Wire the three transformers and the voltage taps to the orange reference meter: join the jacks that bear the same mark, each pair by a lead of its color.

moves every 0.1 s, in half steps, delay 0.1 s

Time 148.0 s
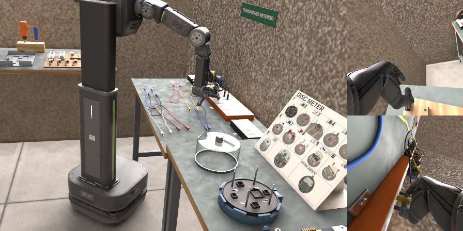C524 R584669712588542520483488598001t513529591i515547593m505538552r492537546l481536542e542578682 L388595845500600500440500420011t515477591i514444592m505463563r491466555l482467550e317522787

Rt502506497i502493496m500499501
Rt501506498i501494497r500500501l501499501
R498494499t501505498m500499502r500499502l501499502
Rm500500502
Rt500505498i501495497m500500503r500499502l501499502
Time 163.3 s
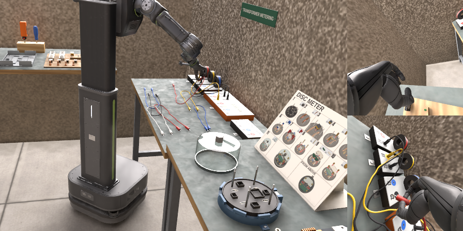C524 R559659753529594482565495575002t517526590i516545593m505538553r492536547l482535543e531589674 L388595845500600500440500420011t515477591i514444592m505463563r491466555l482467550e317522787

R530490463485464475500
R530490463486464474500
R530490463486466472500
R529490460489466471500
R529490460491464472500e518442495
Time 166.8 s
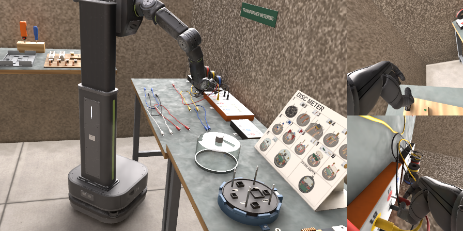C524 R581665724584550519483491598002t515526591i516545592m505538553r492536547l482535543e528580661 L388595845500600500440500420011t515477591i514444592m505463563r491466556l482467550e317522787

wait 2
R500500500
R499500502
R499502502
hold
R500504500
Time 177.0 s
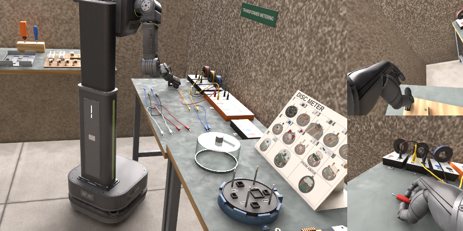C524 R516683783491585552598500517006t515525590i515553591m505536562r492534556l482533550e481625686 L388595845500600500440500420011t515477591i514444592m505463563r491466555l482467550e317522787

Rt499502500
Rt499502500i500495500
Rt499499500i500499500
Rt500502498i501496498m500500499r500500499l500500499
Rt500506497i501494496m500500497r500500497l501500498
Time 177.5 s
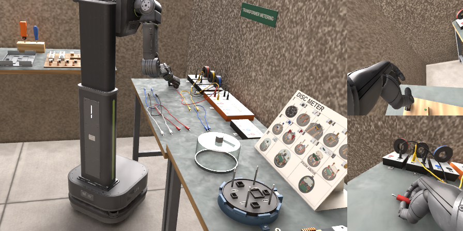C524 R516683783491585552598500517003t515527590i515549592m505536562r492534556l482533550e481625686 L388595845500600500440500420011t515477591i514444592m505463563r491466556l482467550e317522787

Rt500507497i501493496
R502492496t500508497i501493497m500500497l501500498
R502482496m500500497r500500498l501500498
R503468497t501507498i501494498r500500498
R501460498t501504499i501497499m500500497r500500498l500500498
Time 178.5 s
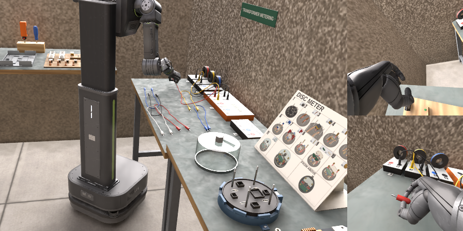C524 R516674783491585552598500517002t515527590i516548592m505537554r492534550l482533545e482624683 L388595845500600500440500420011t515477591i514444592m505463563r491466556l482467550e317522787

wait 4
R502500496
hold
hold
hold
R507492503495496498500t501504498i500496497m500500501
R512484512486490496500t502507497i501493496m500499500r500501499l500501499e544498514
R521474523477480494500m500500499e567496526
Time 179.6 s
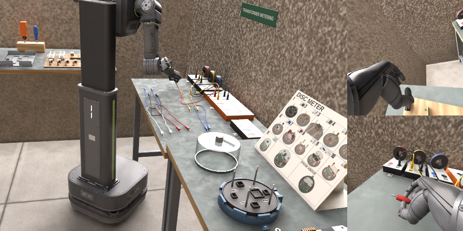C524 R517673783491585551598500518002t515527590i516548592m505538554r491535549l482534545e483624683 L388595845500600500440500420011t515477591i514444592m505463563r491466556l482467550e317522787

R526470529471474491500t501508497i501493497r500501498l500501499e577496537
R530470531467470490500t501510496i501491496e578494546
R529472533466470487500t501508497i501492496l500500499e573494551
R527474532467470485500t501509496i502491495m500500499
R527474532468470483500t500507497i501493496
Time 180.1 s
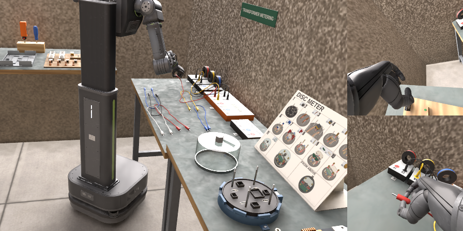C524 R522668789490595531594499535001t516528590i515547592m505538553r491536547l482535543e498623691 L388595845500600500440500420011t515477591i514444592m505463563r491466556l482467550e317522787

R527476532469470481500i501493496
R527478532469470481500
R526478534470472480500
R527480532471472478500
R525480531471470476500
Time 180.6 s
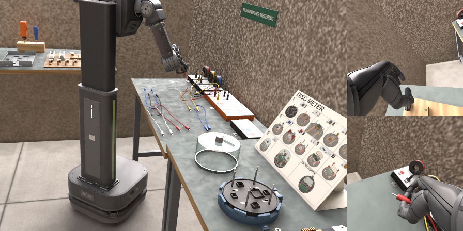C524 R528664795499600506583497555002t515528590i515547592m505537552r491536547l481535543e509621703 L388595845500600500440500420011t515477591i514444592m505463563r491466556l482467550e317522787

R525482531472470474500
R525482531475470473500
R525484531476472471500
R523484530478470472500
R523484530478472470500
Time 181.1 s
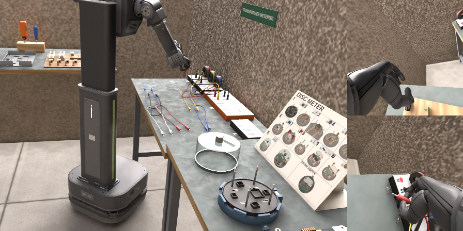C524 R534660802519597487568496573002t515528590i515547592m505537552r491536547l481535543e515617714 L388595845500600500440500420011t515477591i514444592m505463563r491466556l482467550e317522787

R523486530481470469500
R523486530482472468500
R524486529482470468500
R524486529484472467500
R525486527487472466500
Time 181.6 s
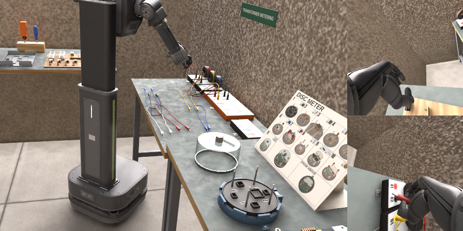C524 R540657809545587480550495587002t515528590i515547592m505537552r491536547l481535543e518614722 L388595845500600500440500420011t515477591i514444592m505463563r491466556l482467550e317522787

R525486527488472464500
R525488527488470464500
R527486528490470465500e517482516
R527488528492470464500e517482512
R528488526495472463500
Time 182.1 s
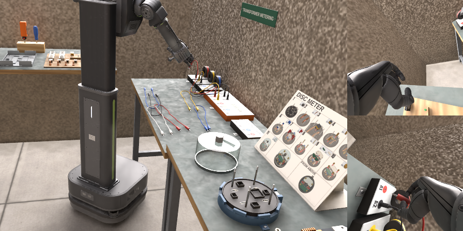C524 R546653815570570484528494596002t515528590i515547592m505537552r491536547l481535543e521611726 L388595845500600500440500420011t515477591i514444592m505463563r491466556l482467550e317522787

R526490525497472463500
R524496524499472464500
R521520521499476469500
R519544517501480474500
R511560509501488483500
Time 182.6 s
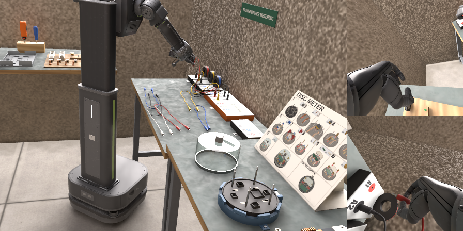C524 R553652822588548498506492599002t515528590i515547592m505537552r491536547l481535543e523609728 L388595845500600500440500420011t515477591i514444592m505463563r491466556l482467550e317522787

R505562504t501509496i502491495
R501544498t501511495i502490493
R499524497t502512494i503488492
Rt501507497i500492495r500501499
R501502498i499493496
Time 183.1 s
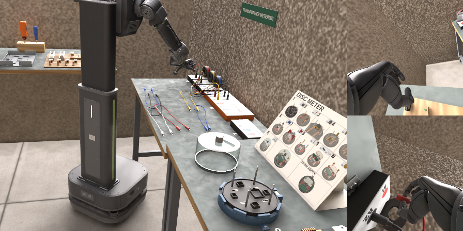C524 R554663824591541503500491600001t515528590i517547591m505537552r491536547l481535543e518611731 L388595845500600500440500420011t515477591i514444592m505463563r491466556l482467550e317522787

Ri501493497
hold
hold
hold
hold
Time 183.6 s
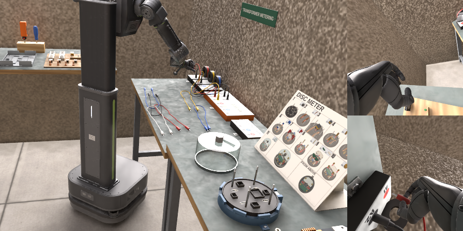C524 R554663824591541503500491600002t516528590i515547592m505537552r491537546l481535543e518612732 L388595845500600500440500420011t515477591i514444592m505463563r491466556l482467550e317522787

R500498496
hold
R499498497
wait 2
R501506494
R502512490
R502514490
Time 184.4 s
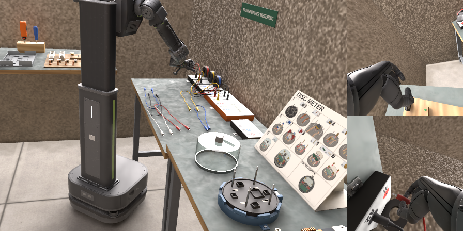C524 R554663823591541503500491600002t516528590i515547592m505537552r491537546l481535543e518612732 L388595845500600500440500420011t515477591i514444592m505463563r491466556l482467550e317522787

R502512495
R502510496
R501508498
R499508497
R499506497497500501500
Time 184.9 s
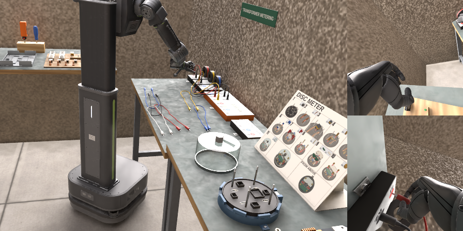C524 R555666822591541503500491600002t516528590i515547592m505537552r491537546l481535543e517612732 L388595845500600500440500420011t515477591i514444592m505463563r491466556l482467550e317522787

R499504502487500499500
R500502504477500496500
R499500506479500497500
R499500502
hold
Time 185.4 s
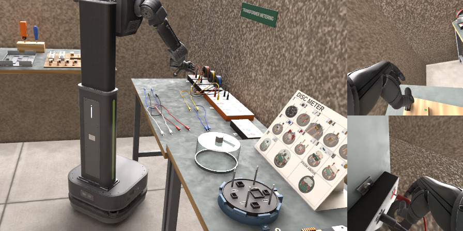C524 R554667823592540499500501600002t516528590i515547592m505537552r491537546l481535543e517612734 L388595845500600500440500420011t515477591i514444592m505463563r491466555l482467550e317522787

hold
hold
R502500496t500511495i502489493r500500501
R502502496t501514493i503487491
R502504496t501515493i503486491
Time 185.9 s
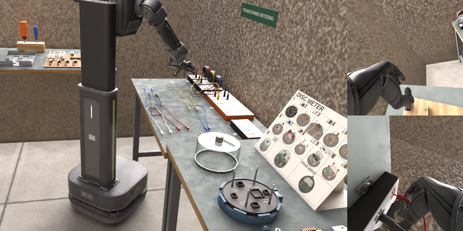C524 R554667823592540499500502600002t516528590i516547592m505537552r491537547l481535543e517612734 L388595845500600500440500420011t515477591i514444592m505463563r491466556l482467550e317522787

R502508496504500502500t502517491i503484489
R502514496508500506500t502520489i504482487
R502518495516500509500t503522486i505480484
R502520495518500513500t504524484i506478482
R501522494520500514500t505526481i507476479r500500499
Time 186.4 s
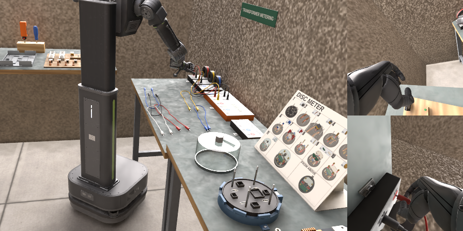C524 R555669823591542500500498600000t515529590i516547591m505537552r492536547l481535543e516612734 L388595845500600500440500420011t515477591i514444592m505463563r491466556l482467550e317522787

R501522494515500511500t506527480i507475477
R502520496510498507500
R500518496t507526481
R500514496500500500500
R499504497488500492500
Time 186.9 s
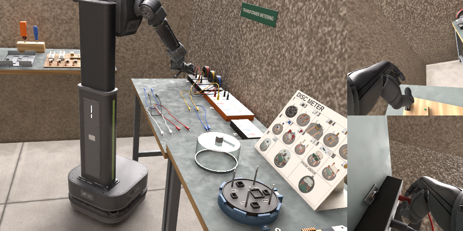C524 R555671823588548506500488599000t511531589i515548591m505537552r492536547l481535543e516613733 L387595845500600500440500420011t515477591i514444592m505463563r491466556l482467550e317522787

R498496499477500487500
R498494499479500488500
hold
Rt506525480i507474478
hold
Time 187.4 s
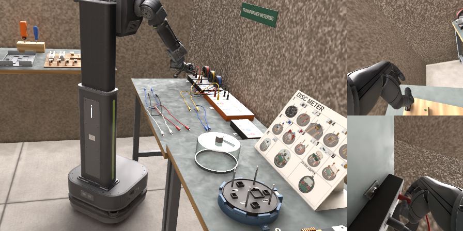C524 R555670823590543501500498600000t514531589i515548591m505537552r492536547l481535543e515613734 L388595845500600500440500420011t515477591i514444592m505463563r491466556l482467550e317522787

hold
Rt504522484i506476482
R499496497t503518488i505479486m500501499l500501499
R499494497t502514491i504483490r500501499
R501492498t502510494i503487493m500501499
R501492498t501506497i502491496
R501490498t500505498i502492497e508494501
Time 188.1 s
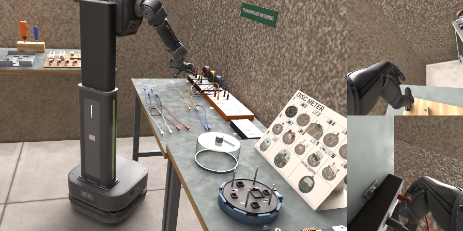C524 R555670823590543500500498600001t514530590i515548592m505539551r492537546l481536542e515613734 L388595846500600500440500420011t515477591i514444592m505463563r491466556l482467550e317522787

Rt499504498i501494497m500499501r500499500
Rt499504498i500494497r500499501l501499501
Rt499504498i500495497m500499502
Rt499503498m500500502r500499502l501499502
R500496496i501496498m500500503r500499502
R497496497t499502499i500497499m500500502 L497500497
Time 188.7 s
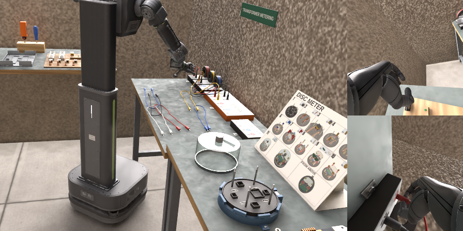C524 R555669823590543500500498600002t515528591i516548592m505538553r492536547l482535543e516612734 L388595845500600500440500420011t515477591i514444592m505463563r491466556l482467550e317522787

R486494496t500501500i500499500m500500499r500500499l500500499 L489504499496494494500
R473486496t500499500i500501500 L478514501494488489500
R456466495 L463544505489480482500
R446440493t500498500i500502499r500501499 L450576508486476478500
R452412480500502509500t500494500i499508499m500499503r500499502l500500501 L448602509485474475500
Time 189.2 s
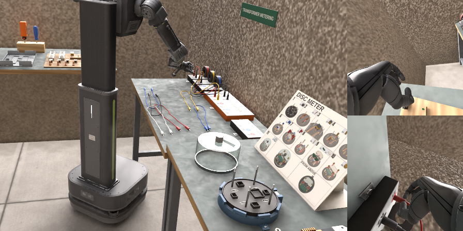C524 R551667823590543500500498600003t514527591i516549593m505538553r492535547l482534543e517612733 L385598846506600497445501417011t515477591i514444592m505463563r491466556l482467550e316522786

R463394466500504520500t500495500m500500505r500499505l500499504e546482448 L450616508487474476500
R479390444498508532500t500497500m500500505r500499504e558470436 L453622507488476477500
R492394430500510539500i499502500m500500505e561462433 L454624503490476478500
R499402420502512545500m500499504r500500502l501499503 L456622504492476479500
R503408420502512545500m500499503 L458618505494478480500
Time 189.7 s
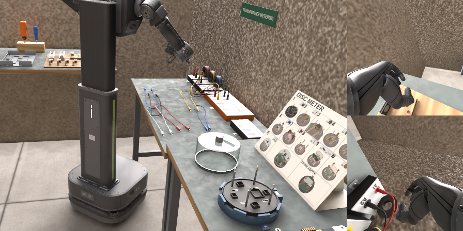C524 R543647815582557497504499600012t514522591i515556592m505537559r492535551l482533546e526608721 L375623848526596489461500408011t515477591i514444592m505463563r491466556l482467550e313535789

R501426435501510536500m500500502 L467596505494482484500
R502448452501506527500r500500502l500500502 L477570503497488488500
R502462466502506519500 L482548501497490492500
R503468470501506516500 L485542500499492493500
R503470470501506516500r500500501 L486540498498492495500
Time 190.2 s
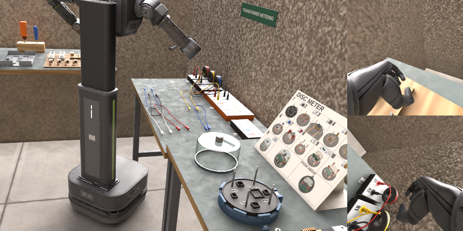C524 R543632803566575494510499599012t514522591i514557592m505537562r492534554l482533550e534601710 L368642849539592489473500404011t515477591i514444592m505463563r491466556l482467550e312550791

R503470470501504516500r500499501e508488486 L486542498499492493500e500542496
R503468470501504516500e519474478 L486542498499492493500
R501468470501504516500 L487544499499492493500
R502466468503504517500 L487544500499492493500
R502468468502504519500 L484544501499490493500
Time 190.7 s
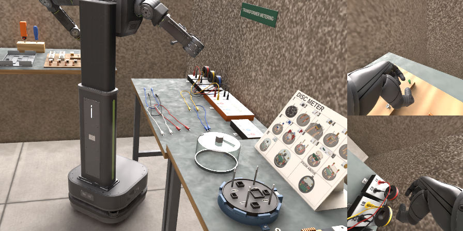C524 R542626797556583493514499599012t514522591i514557592m505537562r492534555l482533550e538596705 L365651850545589490478500402011t515477591i514444592m505463563r491466556l482467550e312558791

R502466466502504519500e522460471 L481546502499490493500
R505452456504508526500e538424460 L481550502500490491500
R506434439505510533500e547382440 L482554501500490491500
R506420424507512543500 L487542499
R505416417508512545500 L493522497499496497500
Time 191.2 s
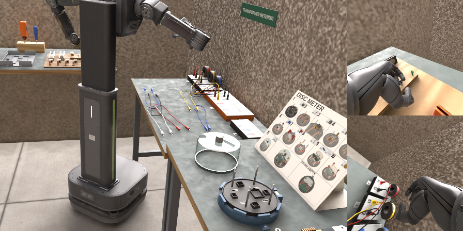C524 R543617789541591493518499598012t514522591i514557592m505537562r492534555l482533550e544583697 L362662851551586493485500401011t515477591i514444592m505463563r491466556l482467550e319560802

R501414415510512546500 L494514493
R496414421509510544500e478258413 Ll499500502
R495422434509510539500 Le505508504
R496436446507510534500
R499458464507508523500 Li500501499m500501500
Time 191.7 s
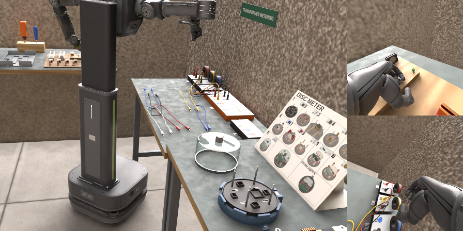C524 R542600771510599498526500597012t514522591i514557592m505537562r492534555l482533550e544539678 L362664851551586494486501401012t515477591i514443592m505463562r492466555l483466548e321560805

R499476482 Ll499501503
L495510491498498495500l498501503
Li500502499m499500501l498501504
hold
Ll498501504
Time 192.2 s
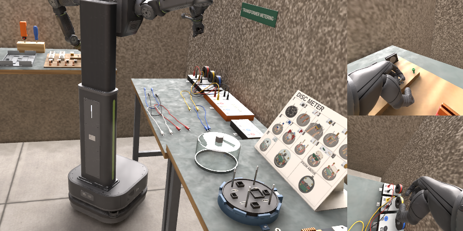C524 R543595767500600501529500596012t514522591i514557592m505537562r492534555l482533550e538527674 L362664851551586494486501401011t515477591i514443592m505464562r492466555l483467548e321561804

Lm500500501l498501504
Ll497501504
R491498500 Ll497501505
R490496502 L496512494
Ll497501504
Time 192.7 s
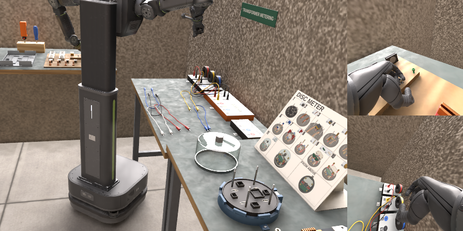C524 R542595767500600500529500596012t514522591i514557592m505537562r492534555l482533550e539527674 L362663851550586494486501401011t515477591i514443592m505464563r492466556l482468549e321561804

Lm500499500
Li501503499l498500504
Lm501499500l498500504
hold
hold
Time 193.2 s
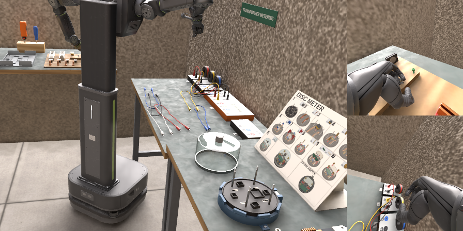C524 R542595767500600501529500596012t514522591i514557592m505537562r492534555l482533550e539527674 L362663851550586494486501401011t515477591i515444592m505463562r491466556l481468550e321561804

Li499501499
hold
Ll498499503 B500499499
Li500500499 B499496495
Lm499501500 B497490487
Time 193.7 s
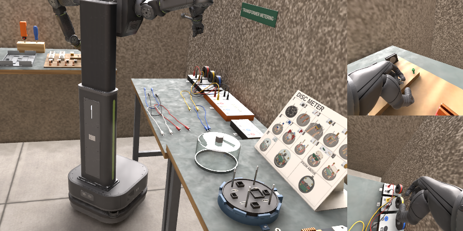C524 R542595767500600501529500596012t514522591i514557592m505537562r492534555l482533550e539527674 L362663851550586494486501401011t515477591i514445591m506463562r491466556l481468551e321561804

B495484477
Li499500500 B493478468
Li500499501m499501506l501500499 B490472459
L511498501500500504500m499502505l502500498 B500500501
L508500501
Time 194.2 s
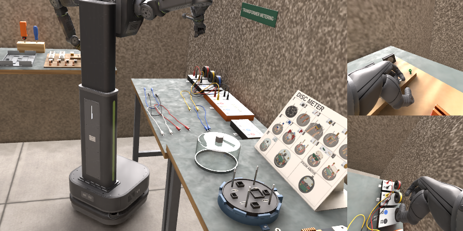C524 R544594760501600501533499595012t514522591i514557592m505537562r492534555l482533550e540527667 L364664851552585494486501401011t515477591i514444591m506462559r491466556l479467553e326560804

Ll501500498
Lm500500504l501500499
L499506497498502499500m500500503l501500499
hold
hold
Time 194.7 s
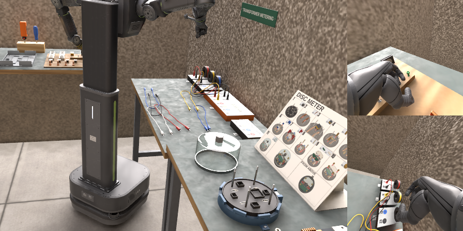C524 R547595760500600500533500595012t514522591i514557592m505537562r492534555l482533550e540527667 L366663851550586494486501401011t515477591i515444591m505464563r491466556l482467550e326560803

hold
L499506497
hold
L498500499500500500500m501499501
L498500499
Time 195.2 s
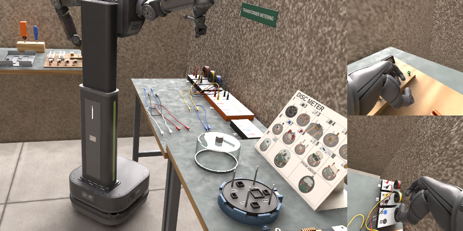C524 R546595760500600500533500595012t514522591i514557592m505537562r492534555l482533550e540527667 L365663851550586494485502401011t515477591i515444591m504464563r492466556l482467550e325560803

hold
Lm500499500
hold
hold
L501488498
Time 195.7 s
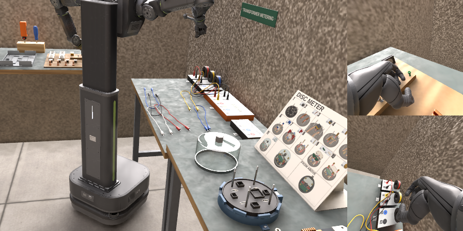C524 R546595760500600500533500595012t514522591i514557592m505537562r492534555l482533550e540527667 L365663851550586494485502401011t515477591i515444591m505463563r492466556l482467550e325560803

L501474498
L501458498m500500499
L499448497
L499438497e464482444
Re500498500 L499428497e468474446
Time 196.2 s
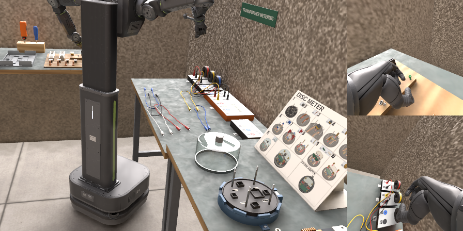C524 R546595761500600500533500595012t514522591i514557592m505537562r492534555l482533550e540527667 L365657851550586494485501401011t515477591i515444591m505463563r492466556l482467550e321558797

L499418497
L498410499
L499400502
L500394500
L500388500
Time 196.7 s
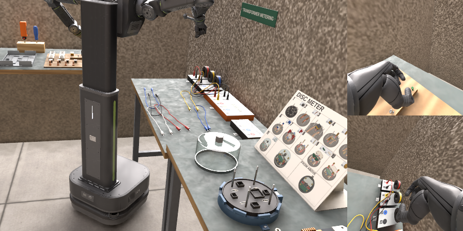C524 R546595760500600500533500595012t514522591i514557592m505537562r492534555l482533550e540527667 L365640851550586494486501401011t515477591i515444591m505463562r492466556l482467550e315549787

L503390499
L503402499
L503422499
L500452500
L500478500
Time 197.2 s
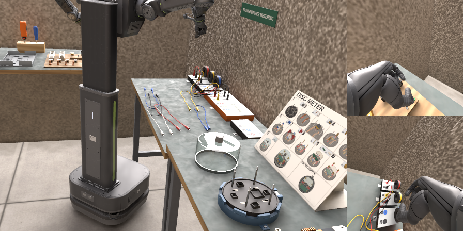C524 R546595760500600500533500595012t514522591i514557592m505537562r492534555l482533550e540527667 L365618851550587494485501401011t515477591i515444591m505463562r492466556l482467550e317530783

hold
hold
hold
B500499498
B498495492
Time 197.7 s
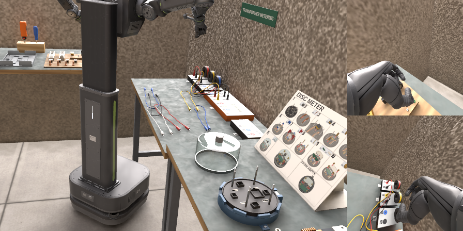C524 R546595760500600500533500595012t514522591i514557592m505537562r492534555l482533550e540527667 L365616852550586494485501401011t515477591i515444591m505463562r492466556l482467550e318527783

B496489484
B494482476
B493476467
B490471459
B488466451
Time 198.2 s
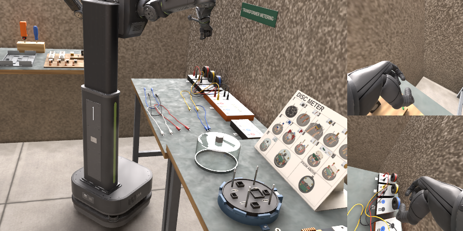C524 R555595744500600500540500592012t514522591i514557592m505537562r492534555l482533550e541527654 L382616850550586490477501403011t515477591i515444591m505463562r492466556l482467550e327527784

B486461445
B485457438
B483453432
B481449427
B480446423
